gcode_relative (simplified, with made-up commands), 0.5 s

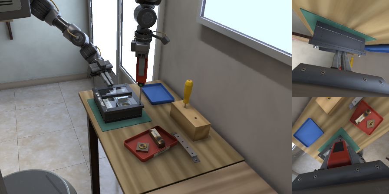R 458 -351 222, 0 -1 -100, -76 -65 1, 42. L 455 -147 75, -9 -89 -45, 100 -10 1, 6. Base. Camera -219 -1026 658, 63 59 -50, 71 -70 6

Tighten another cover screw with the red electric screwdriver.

T1 G91 G1 X0.0 Y-0.2 Z35.7 A0.2 B-0.1 C5.2 S31.7
T2 G91 G1 X0.0 Y0.0 Z0.0 A0.0 B0.0 C0.0 S8.1
